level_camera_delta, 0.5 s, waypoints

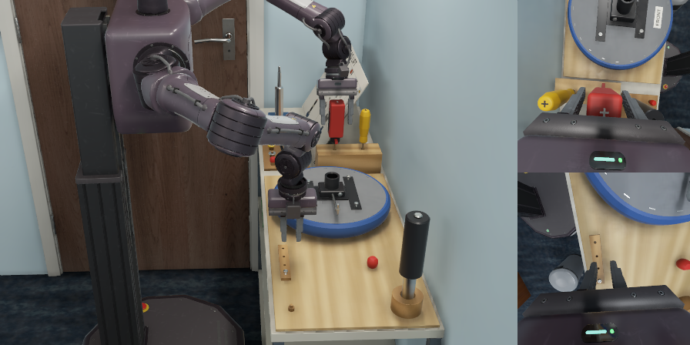R 74 955 1369, 0 100 1, 100 0 3, 24. L 222 864 1820, 1 94 -34, -100 0 -3, 67. Base. Camera 1035, 0 50 87, 100 0 0

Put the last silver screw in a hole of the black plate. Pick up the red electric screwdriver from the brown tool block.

R485544431499500500500 L500500499500500500500 B500500500
